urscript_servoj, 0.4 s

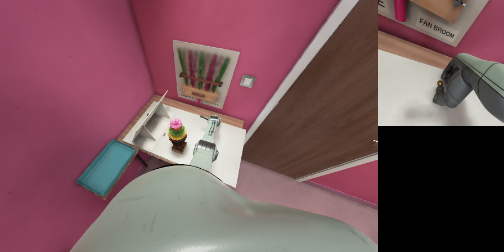R joints 32 37 34 -7 -33 27, 696 -373 18, 14 11 -98, 62 -78 0, 12, tips 22 34 129, 23 79 131, 8 52 90, -14 49 79. Torso joints 773. Base. Head -14 55. Camera 100 -17 942, 56 -14 -82, -24 -97 0
servoj([0.5670, 0.6464, 0.5936, -0.1168, -0.5806, 0.4649])
rq_move(227)
set_thumb([0.022, 0.034, 0.129])
set_index([0.023, 0.079, 0.131])
set_middle([0.008, 0.052, 0.090])
set_ring([-0.014, 0.049, 0.079])
set_torso([0.773])
set_base([0.000, 0.000, 0.0000])
set_head([-0.2451, 0.9614])

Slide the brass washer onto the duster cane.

servoj([0.5687, 0.6729, 0.5241, -0.1235, -0.5387, 0.4719])
rq_move(233)
set_thumb([0.022, 0.035, 0.129])
set_index([0.023, 0.076, 0.131])
set_base([0.000, 0.000, 0.0003])
set_head([-0.2463, 0.9605])
